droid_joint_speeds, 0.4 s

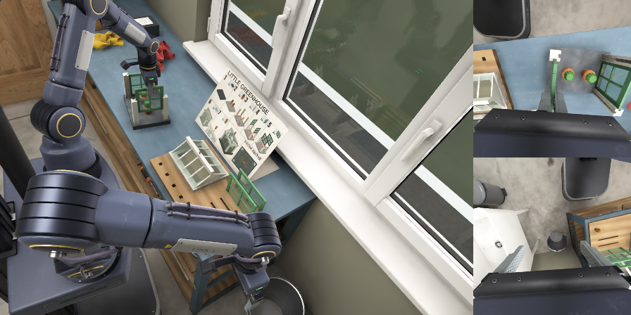R joints 2 4 -20 104 -19 66 -15, 361 -391 1106, 0 0 -100, 0 100 0, 110. L joints 26 28 -16 95 -11 45 -35, 390 489 950, 0 0 -100, 4 100 0, 5. Torso joints 589. Base. Camera 141 -576 1845, 38 53 -76, 90 -42 16

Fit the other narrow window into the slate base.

[0.00, 0.00, 0.00, 0.00, 0.00, 0.00, 0.00, 0.00, 0.11, 0.27, 0.02, 0.01, 0.03, -0.29, -0.03, 1.00, 0.000, 0.000, 0.000, 0.000]
